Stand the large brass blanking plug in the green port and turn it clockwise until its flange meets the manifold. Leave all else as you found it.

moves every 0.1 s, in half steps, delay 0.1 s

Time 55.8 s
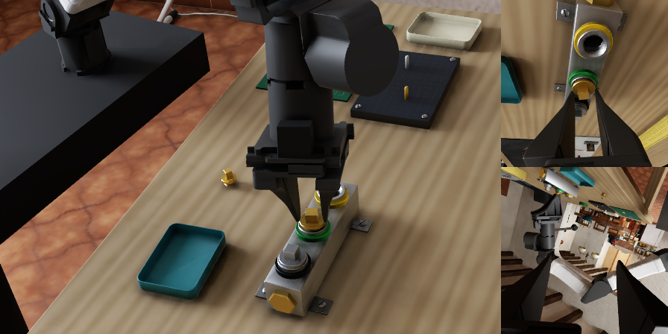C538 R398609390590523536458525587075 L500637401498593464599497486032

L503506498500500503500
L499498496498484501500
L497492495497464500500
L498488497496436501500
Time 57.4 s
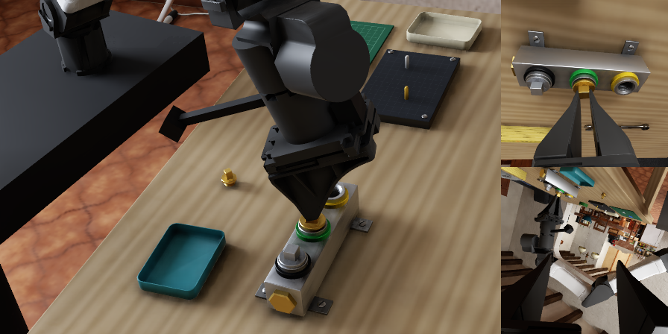C538 R398609390590523536458525587075 L500636401538592490515504599011

L500510497503502500500
L504506499502516499500
L510504500499536498500
L508504497499564496500
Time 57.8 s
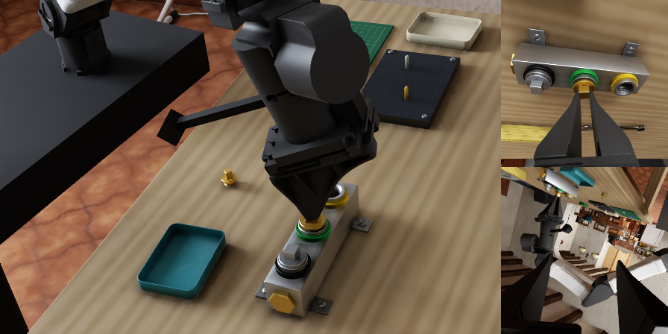C538 R398609390590523536458525587075 L501636401538592491513505599011

L505506494499586496500
L504508495501602494500
L504508495501610494500
L501516494504612495500
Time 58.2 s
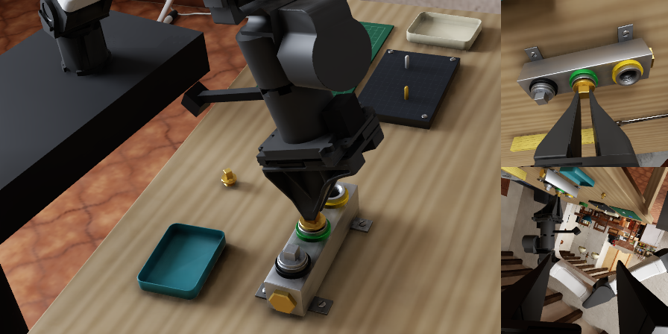C538 R398609390590524536458525587075 L501636401532592476556502583011

L501524494506614498500
L501524494506612498500
L501524494504606499500
L501518494503590498500
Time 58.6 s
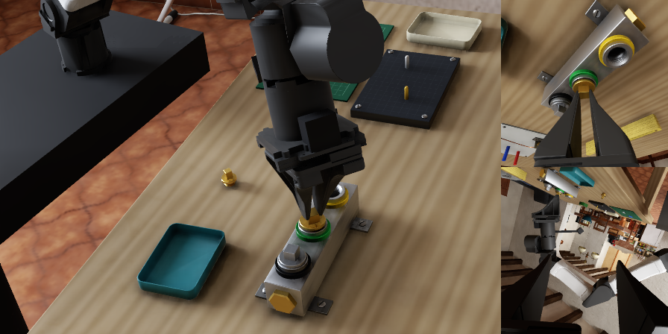C538 R398609390590523536458525587075 L500636402513592464595498530011

L501514494502570499521
L503512493501542502500
hold
hold
